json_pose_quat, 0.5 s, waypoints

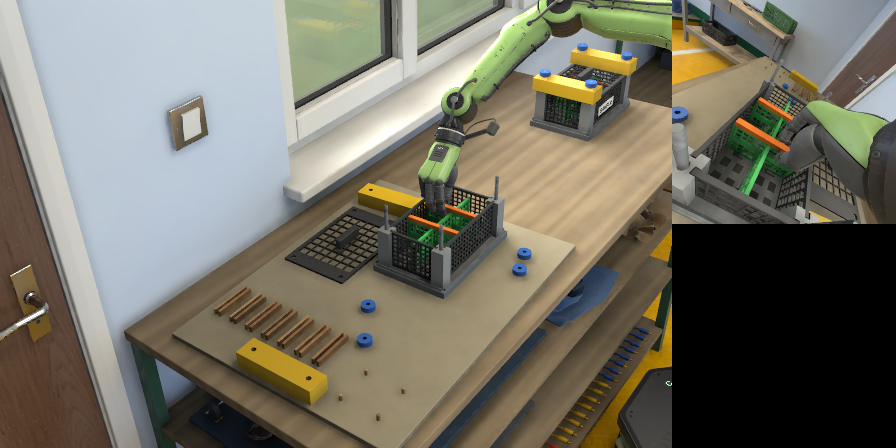R 434 -596 99, 7 8 -99, 100 4 7, 0, tips 15 39 124, 23 54 125, 7 54 126, -10 43 56. Base. Camera 1671 191 1037, -62 -55 -55, -63 77 -6
{"arm": {"position": [0.434, -0.596, 0.099], "rotation": [0.002, -0.690, -0.722, -0.054], "gripper": 0.000, "thumb": [0.015, 0.039, 0.124], "index": [0.023, 0.054, 0.125], "middle": [0.007, 0.054, 0.126], "ring": [-0.010, 0.043, 0.056]}, "base": [0.000, 0.000, 0.000]}

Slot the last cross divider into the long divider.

{"arm": {"position": [0.434, -0.596, 0.097], "thumb": [0.015, 0.053, 0.119], "index": [0.022, 0.047, 0.122], "middle": [0.006, 0.046, 0.122], "ring": [-0.010, 0.042, 0.056]}}
